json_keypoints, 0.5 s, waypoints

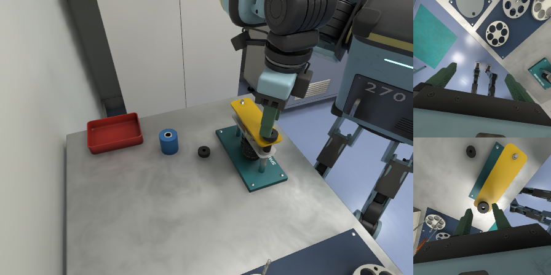R 471 -194 161, 1 0 -100, -98 -22 -1, 44. L 483 130 216, 0 0 -100, 0 -100 0, 110. Base. Camera 837 -53 491, -55 -44 -71, -63 77 1
{"right": {"points": [470.2, -194.0, 280.6, 502.5, -187.4, 160.8, 439.8, -201.3, 160.4]}, "left": {"points": [482.8, 130.3, 335.7, 482.8, 65.4, 215.6, 482.7, 195.4, 215.7]}, "base": [0.0, 0.0, 0.000]}

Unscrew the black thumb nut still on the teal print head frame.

{"right": {"points": [468.2, -189.5, 250.9, 481.0, -188.4, 131.0, 457.0, -191.4, 130.8]}, "left": {"points": [482.6, 130.1, 336.2, 482.7, 65.1, 216.1, 482.6, 195.1, 216.2]}, "base": [0.1, 0.0, 0.000]}
